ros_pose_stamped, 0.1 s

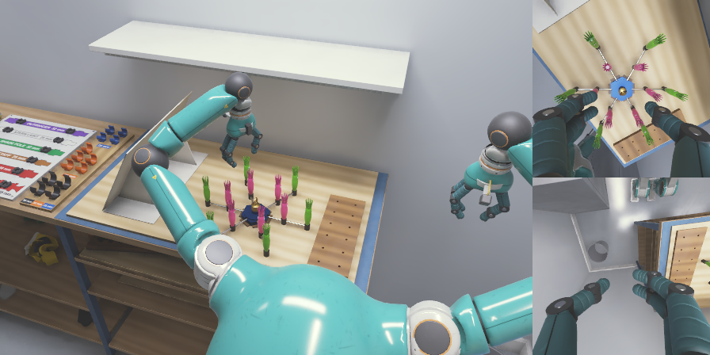R 360 -272 326, 16 1 -99, 0 100 1, 31, tips 0 -25 145, 12 24 147, -12 23 147. L 473 348 248, 11 4 -99, 87 -48 7, 65, tips 0 42 145, 12 -41 147, -12 -40 147. Base. Camera -486 -124 975, 74 30 -60, 38 -92 0
right_pose: {position: {x: 0.3597, y: -0.2719, z: 0.3264}, orientation: {x: 0.000, y: 0.997, z: 0.003, w: 0.080}}
right_gripper: {position: 0.0312}
right_thumb: {thumb_x: 0.0000, thumb_y: -0.0247, thumb_z: 0.1454}
right_index: {index_x: 0.0115, index_y: 0.0237, index_z: 0.1469}
right_middle: {middle_x: -0.0115, middle_y: 0.0234, middle_z: 0.1469}
left_pose: {position: {x: 0.4727, y: 0.3476, z: 0.2482}, orientation: {x: 0.860, y: 0.508, z: 0.055, w: 0.011}}
left_gripper: {position: 0.0651}
left_thumb: {thumb_x: 0.0000, thumb_y: 0.0417, thumb_z: 0.1454}
left_index: {index_x: 0.0115, index_y: -0.0406, index_z: 0.1469}
left_middle: {middle_x: -0.0115, middle_y: -0.0404, middle_z: 0.1465}
base: {forward: 0.0000, left: 0.0000, turn_left: 0.000}

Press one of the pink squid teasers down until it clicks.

finished: true
